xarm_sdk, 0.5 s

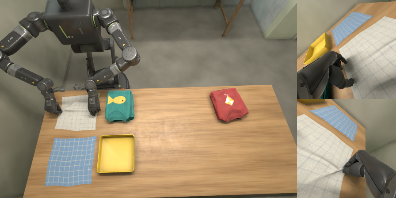R 528 -164 16, -2 4 -100, 99 -11 -2, 0, tips 14 43 126, 16 55 127, 6 45 63, -10 43 56, -22 42 51. L 535 81 16, 0 -3 -100, -100 7 0, 37, tips 15 -11 124, 15 -83 126, 6 -43 75, -10 -40 66, -22 -39 60. Base. Camera 969 443 1074, -42 2 -91, 7 100 -1
right.set_servo_cartesian([527.9, -163.6, 15.6, -178.6, -1.9, 83.6])
right.set_gripper_position(0)
right.move_thumb(14.2, 42.5, 125.6)
right.move_index(15.9, 55.2, 126.5)
right.move_middle(6.4, 45.3, 62.6)
right.move_ring(-10.0, 42.5, 55.8)
right.move_little(-21.8, 41.9, 50.7)
left.set_servo_cartesian([534.7, 81.5, 15.8, 179.9, -2.0, -93.8])
left.set_gripper_position(328)
left.move_thumb(14.8, -11.0, 124.0)
left.move_index(15.1, -82.6, 125.7)
left.move_middle(6.4, -43.4, 74.6)
left.move_ring(-10.0, -40.1, 66.1)
left.move_little(-21.6, -39.3, 59.9)
base.move(0.0, 0.0, 0.0)

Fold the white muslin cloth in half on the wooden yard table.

right.set_servo_cartesian([527.6, -164.3, 16.6, -178.4, -1.8, 83.5])
right.set_gripper_position(4)
right.move_thumb(17.5, 68.0, 115.6)
right.move_index(21.1, 29.5, 115.9)
right.move_middle(6.4, 45.3, 62.4)
right.move_ring(-10.1, 42.8, 55.5)
right.move_little(-21.4, 41.9, 50.7)
left.set_servo_cartesian([535.0, 81.4, 11.9, 179.9, -2.0, -93.7])
left.set_gripper_position(329)
left.move_thumb(14.9, -10.9, 124.0)
left.move_index(15.1, -82.9, 125.8)
left.move_middle(6.4, -43.3, 74.6)
left.move_ring(-10.1, -39.8, 66.4)
left.move_little(-21.4, -39.4, 60.0)
base.move(0.0, -0.1, 0.0)
